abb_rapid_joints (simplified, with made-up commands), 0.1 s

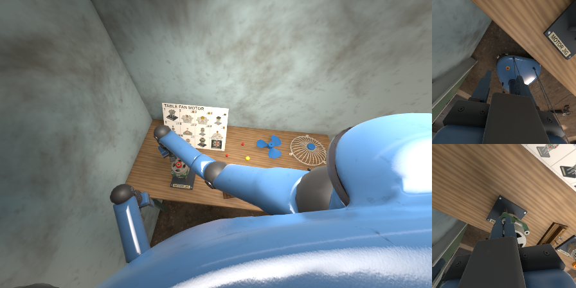R joints -29 34 57 1 -91 15, 562 56 975, -1 1 -100, 24 -97 -2, 8. L joints 6 -12 113 0 -101 -5, 358 243 949, 0 0 -100, 2 -100 0, 52. Torso joints 845. Base. Camera 95 -24 1757, 50 -19 -84, -35 -94 0
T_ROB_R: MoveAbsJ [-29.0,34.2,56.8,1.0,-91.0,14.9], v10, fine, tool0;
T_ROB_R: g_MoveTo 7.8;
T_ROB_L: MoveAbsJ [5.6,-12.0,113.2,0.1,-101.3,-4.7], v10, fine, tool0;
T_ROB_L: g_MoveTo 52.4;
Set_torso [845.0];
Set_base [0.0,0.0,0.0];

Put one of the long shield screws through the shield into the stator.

T_ROB_R: MoveAbsJ [-29.1,34.3,55.8,0.9,-90.1,15.0], v40, fine, tool0;
T_ROB_R: g_MoveTo 0.0;
Set_base [0.1,0.0,0.0];
